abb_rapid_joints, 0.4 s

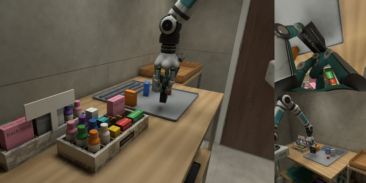R joints 8 27 116 0 36 -105, 527 -65 110, 0 0 -100, -12 99 0, 54, tips 0 -69 146, -21 7 92, 10 15 147, -11 15 147, 14 4 118. Torso joints 721. Base. Camera 377 707 354, 32 -89 -32, -94 -35 5
MoveAbsJ [8.0,27.3,116.0,0.3,36.4,-105.4], vmax, fine, tool0;
g_MoveTo 54.1;
Set_thumb [0.0,-68.5,145.7];
Set_index [-20.6,7.3,91.5];
Set_middle [9.8,15.3,146.9];
Set_ring [-11.1,14.7,146.9];
Set_little [13.8,4.5,117.8];
Set_torso [720.6];
Set_base [0.0,0.0,0.0];

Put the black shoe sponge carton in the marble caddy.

MoveAbsJ [5.2,27.3,114.2,0.0,38.4,-81.7], vmax, fine, tool0;
g_MoveTo 39.1;
Set_thumb [0.0,-64.9,148.1];
Set_index [-20.6,6.1,93.7];
Set_middle [9.1,11.1,146.8];
Set_ring [-8.2,11.6,146.8];
Set_little [16.9,5.4,113.6];
